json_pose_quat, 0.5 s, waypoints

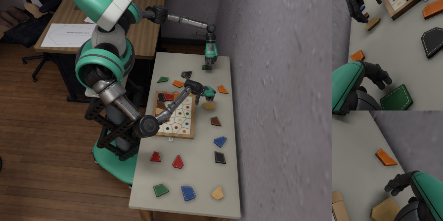R 495 3 51, 2 2 -100, 80 59 3, 78, tips 15 0 124, 24 93 126, 7 94 125, -10 42 64, -21 39 59. L 513 324 31, 0 0 -100, -12 99 0, 62, tips 15 -8 125, 24 -85 125, 6 -85 126, -10 -40 66, -21 -39 60. Base. Camera 372 -967 1196, -6 60 -79, 100 10 0
{"right": {"position": [0.495, 0.003, 0.051], "rotation": [0.003, 0.450, 0.893, 0.014], "gripper": 0.078, "thumb": [0.015, 0.000, 0.124], "index": [0.024, 0.093, 0.126], "middle": [0.007, 0.094, 0.125], "ring": [-0.010, 0.042, 0.064], "little": [-0.021, 0.039, 0.059]}, "left": {"position": [0.513, 0.324, 0.031], "rotation": [0.002, -0.058, 0.998, -0.002], "gripper": 0.062, "thumb": [0.015, -0.008, 0.125], "index": [0.024, -0.085, 0.125], "middle": [0.006, -0.085, 0.126], "ring": [-0.010, -0.040, 0.066], "little": [-0.021, -0.039, 0.060]}, "base": [0.000, 0.000, 0.000]}

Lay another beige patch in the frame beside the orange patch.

{"right": {"position": [0.530, -0.004, 0.034], "rotation": [-0.001, 0.591, 0.807, 0.001], "gripper": 0.079, "thumb": [0.015, -0.001, 0.125], "ring": [-0.010, 0.040, 0.066], "little": [-0.021, 0.039, 0.060]}, "left": {"position": [0.512, 0.325, 0.032], "index": [0.024, -0.086, 0.125], "little": [-0.021, -0.039, 0.059]}, "base": [0.001, -0.001, 0.000]}
